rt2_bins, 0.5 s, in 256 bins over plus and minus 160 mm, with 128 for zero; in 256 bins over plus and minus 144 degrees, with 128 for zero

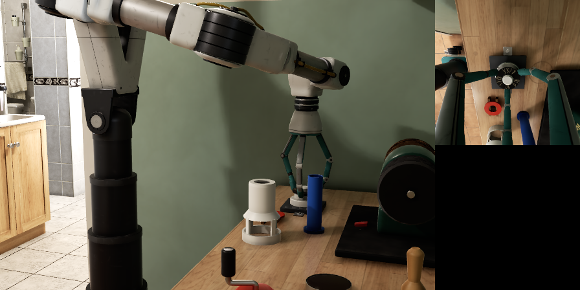R 476 131 49, -1 2 -100, 88 -47 -2, 50, tips 0 -30 198, 27 17 199, -28 16 199. Camera 770 -1193 384, -37 92 -16, 93 37 0

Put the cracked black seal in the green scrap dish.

0 128 128 139 127 128 128 204 128 128 128 128 128 128 128 128 128
